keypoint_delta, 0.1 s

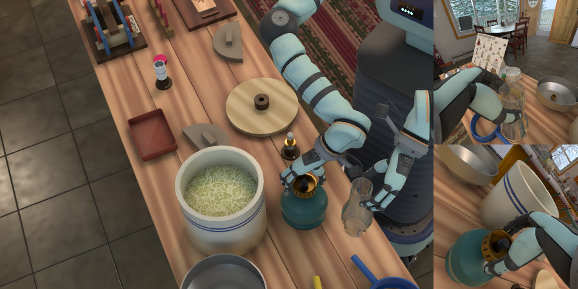R 79 1236 765, -1 100 0, -99 -1 -11, 66, tips 13 0 104, 18 79 105, 3 78 105. L 182 1053 624, -64 77 2, 2 -1 100, 36, tips 13 -14 105, 17 -64 105, 4 -62 106. Base. Camera 1367, -8 81 58, 99 10 0

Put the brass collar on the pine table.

R499500501497500499507501498t500503500i500496500m500496500 L501500500499499485499499515t501488498i500508499m499503499 B500500500
